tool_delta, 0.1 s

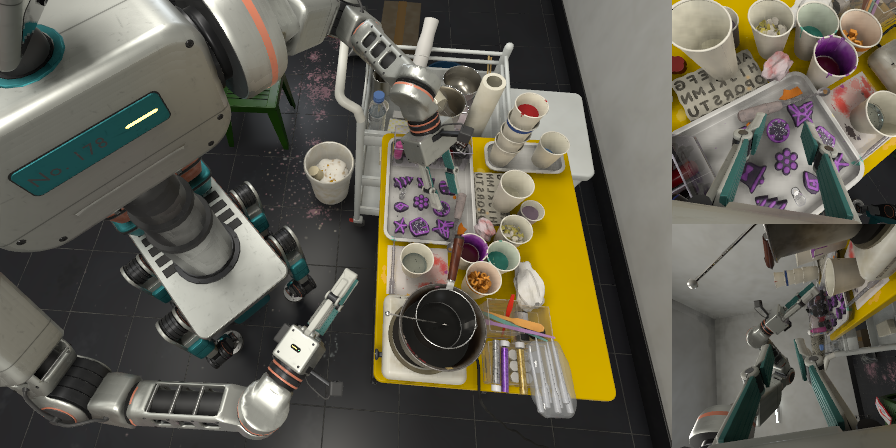R 0 711 208, 57 -5 82, 6 100 2, 30. L 228 792 441, 36 84 -40, -74 -1 -68, 50. Camera 871, -3 91 42, 100 3 0

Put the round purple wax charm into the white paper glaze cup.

R502508507500500504500 L493500510502497499500
